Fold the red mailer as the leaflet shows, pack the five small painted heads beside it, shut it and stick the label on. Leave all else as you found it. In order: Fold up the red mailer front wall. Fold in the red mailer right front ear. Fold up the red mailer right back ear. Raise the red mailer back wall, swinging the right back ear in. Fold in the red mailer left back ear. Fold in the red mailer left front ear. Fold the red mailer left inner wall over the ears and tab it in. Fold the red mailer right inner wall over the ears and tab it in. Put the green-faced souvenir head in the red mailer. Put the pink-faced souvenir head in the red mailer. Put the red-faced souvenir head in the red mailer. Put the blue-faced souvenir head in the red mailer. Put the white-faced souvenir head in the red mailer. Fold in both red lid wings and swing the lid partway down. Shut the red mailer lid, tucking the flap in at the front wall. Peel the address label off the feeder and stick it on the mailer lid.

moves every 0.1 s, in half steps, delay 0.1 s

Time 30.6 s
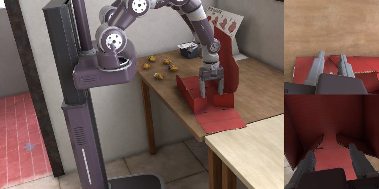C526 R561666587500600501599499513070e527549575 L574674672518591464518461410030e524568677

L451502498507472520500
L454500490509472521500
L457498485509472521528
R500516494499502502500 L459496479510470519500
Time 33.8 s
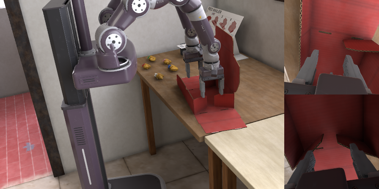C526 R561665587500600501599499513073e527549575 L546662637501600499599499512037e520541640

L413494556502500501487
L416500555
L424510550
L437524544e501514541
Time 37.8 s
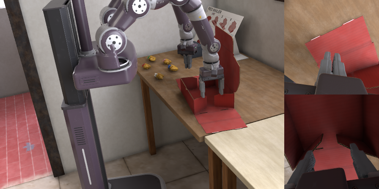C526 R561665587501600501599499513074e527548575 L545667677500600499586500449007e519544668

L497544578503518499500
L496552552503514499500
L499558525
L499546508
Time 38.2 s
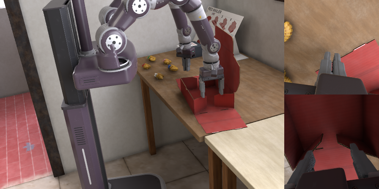C526 R561665587501600501599499513074e527548575 L544678692500600499579499439007e520554680

L499530502
L499520497
L499514497
hold
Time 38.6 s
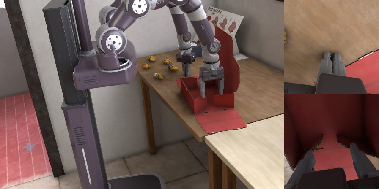C526 R561665587501600501599499513074e527548575 L544685692500600500579500439007e521562681

L501504498
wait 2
L498502493
L499500487
L498500482
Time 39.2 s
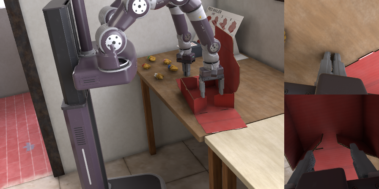C526 R561665587501600501599499513074e527548575 L544685692500600500579500439007e521562681

L501500481500502500500
L501500486
L501502487
L501502487
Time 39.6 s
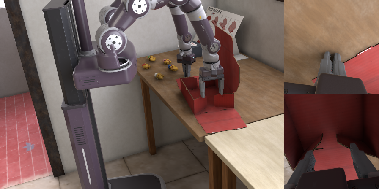C526 R561665587501600501599499513074e527548575 L544685689500600500579500438007e522562679

L501502487
hold
hold
L498500493
L499498491
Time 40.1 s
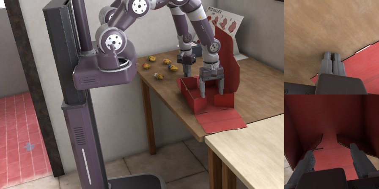C526 R561665587501600501599499513074e527548575 L545685688500600500579500438006e522561678

L499492491
L501486492
L501480492
L502474490
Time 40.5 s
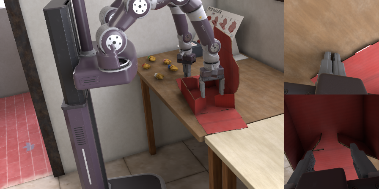C526 R561666586500600501599499513074e528549575 L544684687500600500579500438006e522560678

L501470486
L501468481
L503468477494506500500
L504472474489512500500
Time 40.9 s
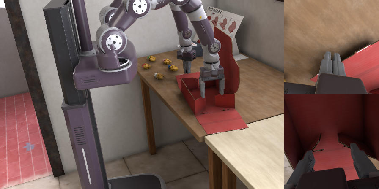C526 R561666586500600501599499513075e528549575 L545677685500600501579500438006e521554676

L505474470486516499500
L507476466480518496500
L507480462476520495500
L507486462479520494500
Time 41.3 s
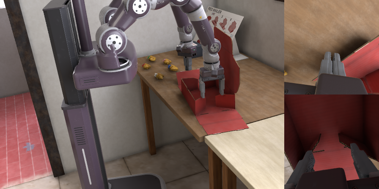C526 R561666586500600501599499513076e528549575 L546671680501600490571492430005e519550675

L503500471491518494500
L498508484505514493500
L496512490512512492500
L493514491512514492500
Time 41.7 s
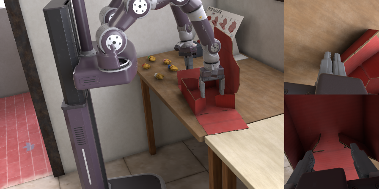C526 R561666586500600501599500513076e528549575 L547671675504599484561485422007e518550674

L492516488514518493500
L488520487514524493500
L486524481502530494500
L482526480489532500500
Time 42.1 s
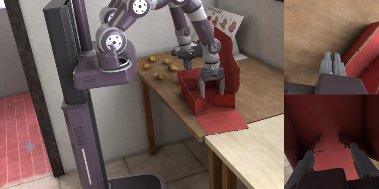C526 R561666586500600501599500513076e528549575 L546674673509599493549489413006e518551670

L484528481485526500500
L490528483483520500500
L490530483483518500500
L488530480483518500500
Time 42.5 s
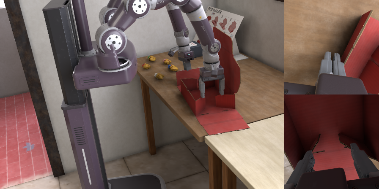C526 R561666586500600501599500513076e528549575 L545676672509598481531479407006e515555673

L500526485484518496500
L504510491481516494500
L503510493478516496500
L500510494480514496500
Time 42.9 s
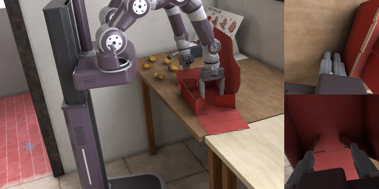C526 R561666586500600501599500513076e527549575 L544681668506594466518465408007e515563677

L499506497488508497500
hold
L501498498
hold
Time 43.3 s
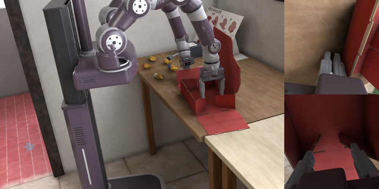C526 R561666586500600501599500513076e527549575 L544683668505590456511456411007e515568680

hold
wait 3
L501498496
hold
hold
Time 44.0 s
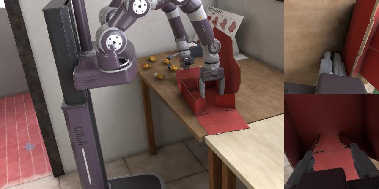C526 R561666586500600501599500513076e528549575 L544683667506590456511456411007e515568680

hold
L495476491502498501500
L491452484
L495446474
